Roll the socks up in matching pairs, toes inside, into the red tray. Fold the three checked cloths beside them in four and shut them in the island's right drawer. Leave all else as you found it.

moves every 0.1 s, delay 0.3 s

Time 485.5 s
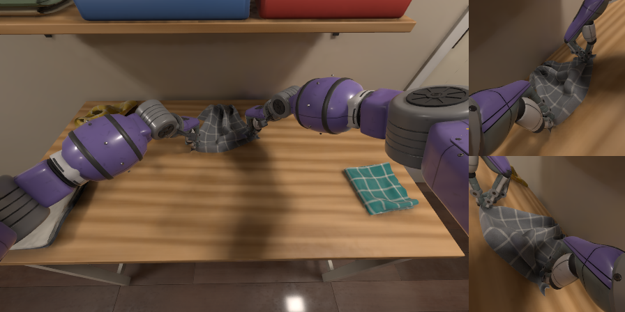C552 R517626377499600502442498582000t514544623i521548625m504545624r488547622e568547300 L467621359500600502475502403000t514459624i522448626m505452624r488453622e411571278 E500552

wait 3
R502497496499502500500 L502497500
R504491493500503500500 L503494499
R506486493500504500500 L504491498500499500500
R506486493500504500500 L504491497
R505486493500504500500 L504492498500499500500
R505487493500504500500 L504493498
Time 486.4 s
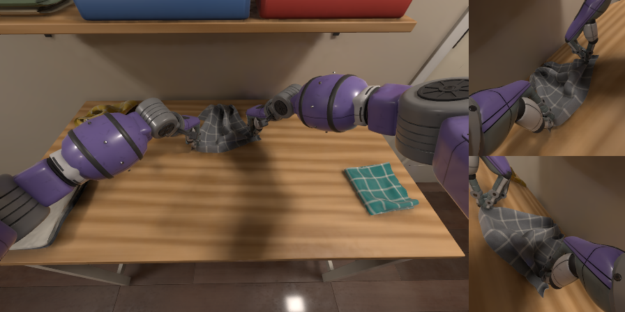C552 R519623374499600502445498584000t514544623i521549625m504546625r488547622e572542299 L468619358500600502475502403000t514459624i522448626m505452624r487453622e411570278 E500552

R505487492500504500500 L504492498500499500500
R505489490499505500500t503514494i498491496m500500498r500504500 L503491497
R504489490500505500500 L503490496500499500500e498494502
R504489490500505500500t503512495i499491496 L502491496
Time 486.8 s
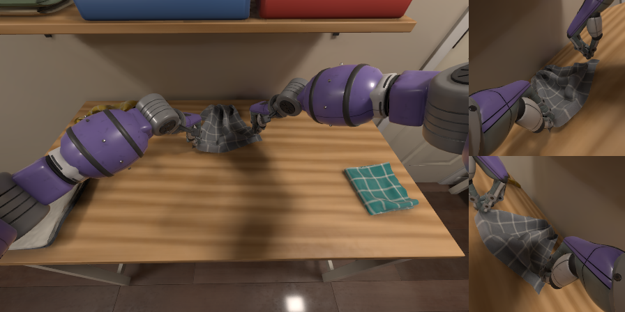C552 R521617371499600502450498587000t514544623i522549625m504546625r488547622e577537298 L469616357500600502476502403000t514459624i522448626m505452624r487453622e411570278 E500552

R505489491500504500500t502507497i500493497m500500499 L502491496500499500500
R505490490499504500500t501499500i501498499m499502501 L502491496
R505489490500505500500 L502490497500499500500
R504489490500505500500t500499499 L503490497
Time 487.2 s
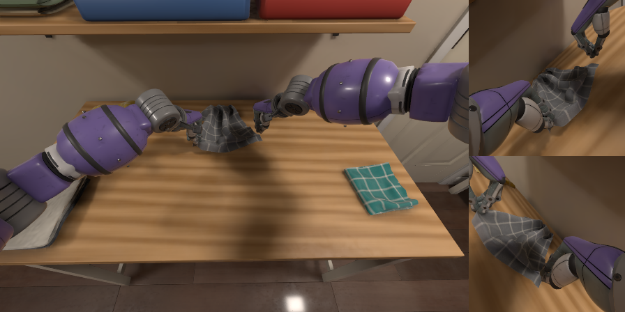C552 R523613367499600502457498590000t514544623i521551626m504548624r488551622e582533297 L471612356500600502478502403000t514459624i522448626m505452624r487453622e410568279 E500552

R505490490500505500500t500500499e508490496 L502491497499499500500
R504491491499504500500e507491496 L502492497
R503494494 L502495497500499500500
Rm501500500 L501498499
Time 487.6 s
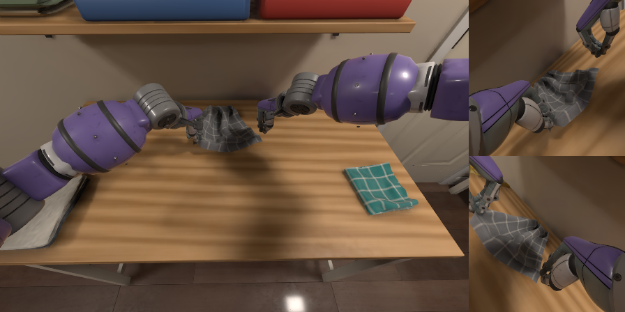C552 R525608363499600502463498593000t514541623i522551625m503549625r488551622e586530295 L471608355500600502479502402000t514459624i522448626m505452624r488453622e410567279 E500552

R500500500500500500500
R500500500
Rt501502500m500499500
hold
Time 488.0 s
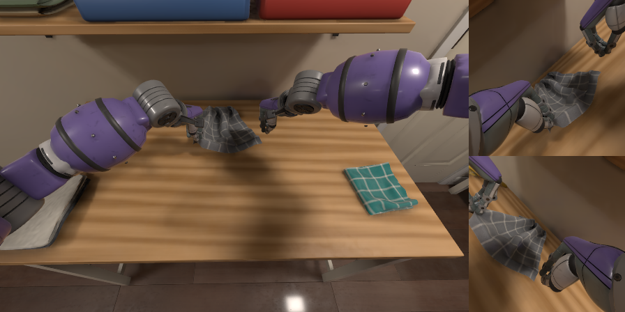C552 R526607362499600502465498594000t514541623i522551625m504550625r488551622e588529294 L472607354500600502480502402000t514459624i522448626m505452624r487453622e410567280 E500552

R499501501
R497504504t501497500i500504501m500505500r500505500
R493508506t501488501i501513502m500510501r499514501
R492510508t500483501i500516500m500520501r500518501
R492510509501500500500t500486501i499515500m500515500r500512500
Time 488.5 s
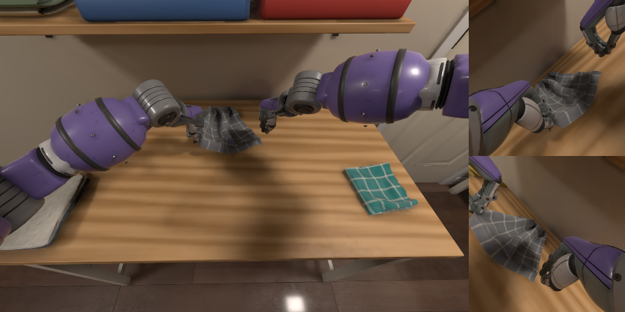C552 R525607362499600502465498594000t514541623i522551625m504550625r488552622e587530294 L472607354500600502480502402000t514459624i522448626m505452624r487453622e410567280 E500552

R492510509i499509499m500509499r500507499
R492511508i499504499r500503499
R493511508
R495512508
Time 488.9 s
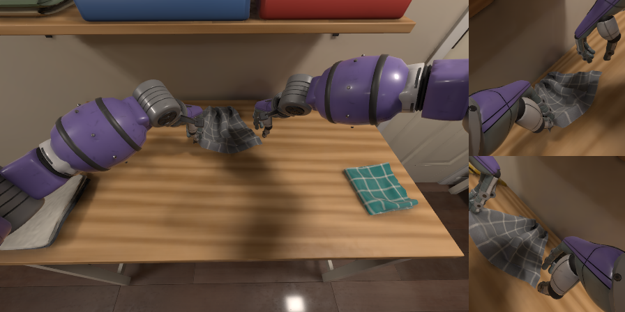C552 R522612366499600502465498594030t514524624i521569626m504569625r487569622e582533297 L472607354500600502480502402000t514459624i522448626m505452624r487453622e410567280 E500552

R495513507
R495513507
R494514507
R495512507
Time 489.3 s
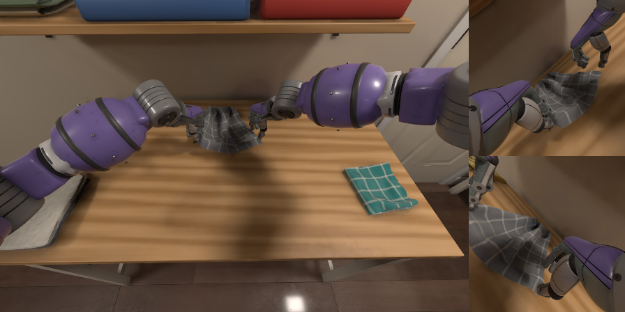C552 R519617369499600502465498594032t515523624i521570625m504570625r487571621e578537298 L472607354500600502480502402000t515459624i522448626m505452624r487453622e410567280 E500552

R497507504
R499502502
hold
hold
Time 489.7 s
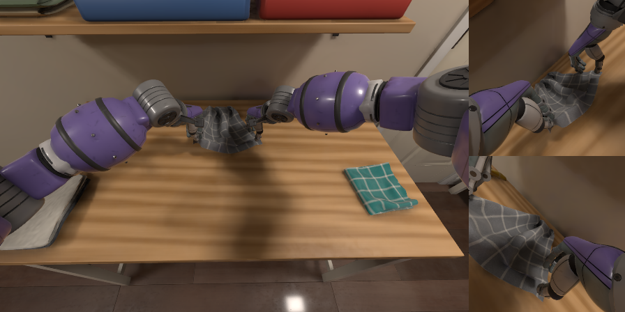C552 R517621372499600502465498594032t515523624i521570625m504570625r487571621e573540299 L472607354500600502480502402000t515459624i522448626m505452624r487453622e410567280 E500552

R499507502e495501502
R499512504
R499514503
R500510502
R499507500
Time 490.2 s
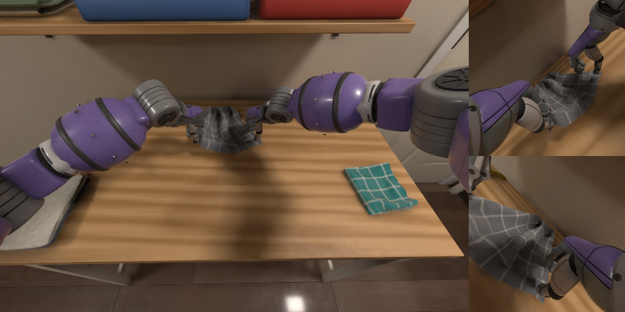C552 R517623372499600502465498594032t515523624i521570625m504570625r487571621e571541300 L472607354500600502480502402000t515459624i522448626m505452624r488453622e410567280 E500552

hold
Rt501501500
hold
Rt501504500i500499500m500498500r500498500
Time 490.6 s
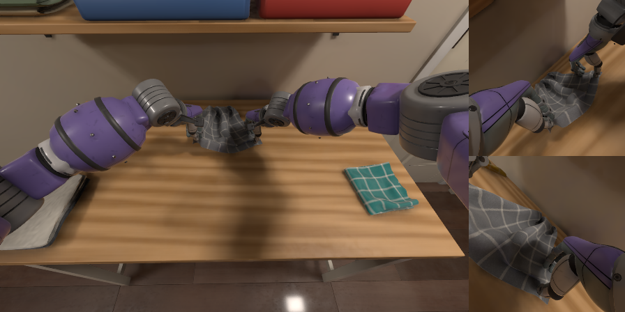C552 R517626373499600502465498594032t514523624i521570625m504570625r487571621e570543300 L472606354500600502480502402000t515459624i522448626m505452624r488453622e410567280 E500552

Rt501506500i500496500m500495500r500495500
hold
Rt501505500i500496500m500495500r500495500
R501503500t501505500i500496500m500495500r500495500
Rt501505500i500496500m500495500r500495500
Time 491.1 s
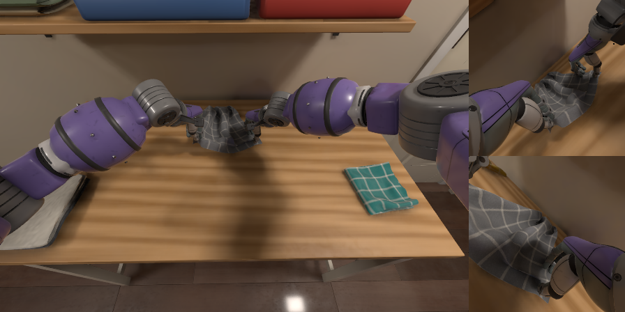C552 R517626373499600502465498594025t514526624i521567625m504565625r487566621e570542300 L472606354500600502480502402000t515459624i522448626m505452624r487453622e410567280 E500552

Rt500505500i500496500m500495500r500495500
Rt500505500i500496500m500495500r500495500
Rt500505500i500496500m500495500r500495500
Rt500506500i500496500m500495500r500495500
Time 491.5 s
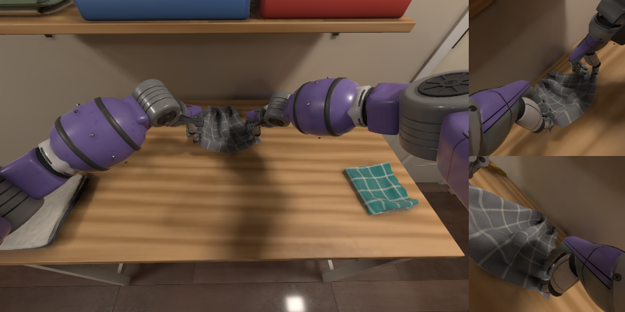C552 R517626373499600502465498594015t515531625i521562625m504559625r487560621e570542300 L472606354500600502480502402000t515459624i522448626m505452624r487453622e410567280 E500552

Rt500506500i500496500m500495500r500495500
Rt500506500i500496500m500495500r500495500
Rt501506500i500496500m500495500r500495500
Rt501508499i500495500m500494499r500495500
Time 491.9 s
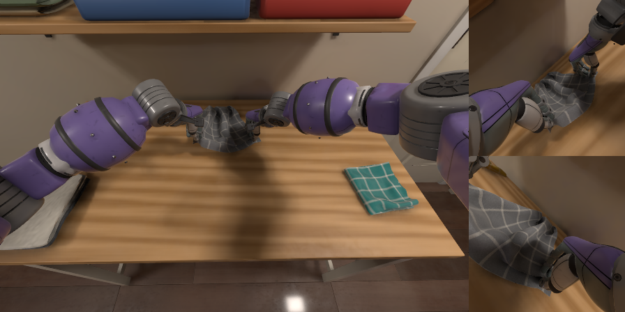C552 R517626373499600502465498594004t514536625i521557625m504553625r487554622e570542300 L472606354500600502480502402000t515459624i522448626m505452624r487453622e410567280 E500552

Rt501503499i500494500r500496500
Ri500493499m501497499
Rt501505498i500493498m501497499
Rt501517495i499491497m501495498
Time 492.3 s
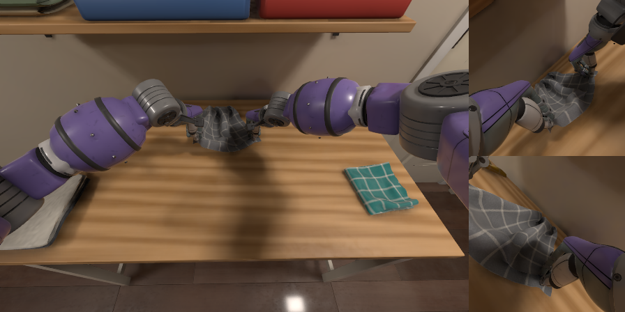C552 R517625373499600502465497594000t514537626i521555627m503550626r487548622e570542300 L472606354500600502480502402000t515459624i522448626m505452624r487453622e410567280 E500552

Rt503527490i498487494m501492496
Rt504535484i498482491m501489494
hold
Rt504534485
hold
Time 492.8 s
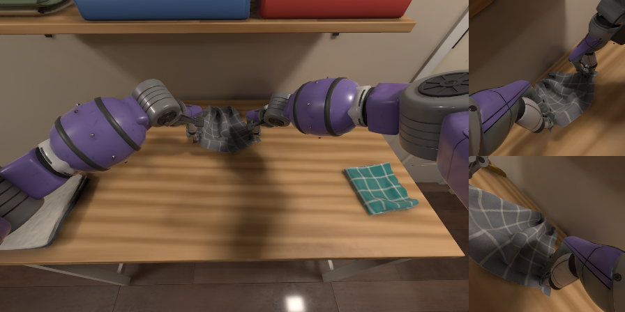C552 R517625373499600503465497594000t515537626i520553626m504550626r487547622e570542300 L472606354500600502480502402000t515459624i522448626m505452624r488453622e410567280 E500552

hold
hold
hold
hold
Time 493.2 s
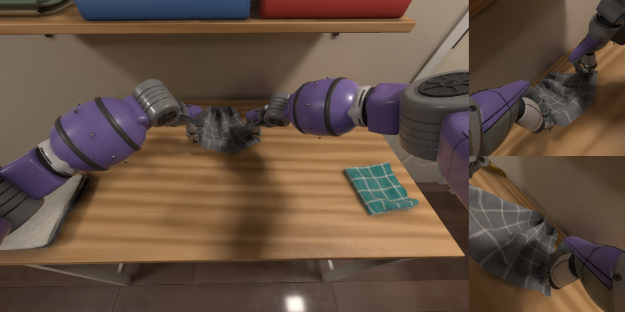C552 R517625373499600503465497594000t515539625i521553626m504550627r487547622e570542300 L472606354500600502480502402000t515459624i522448626m505452624r487453622e410567280 E500552

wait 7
R500500499
R500496498
R501492498
R500489498
R500490498
R500491498
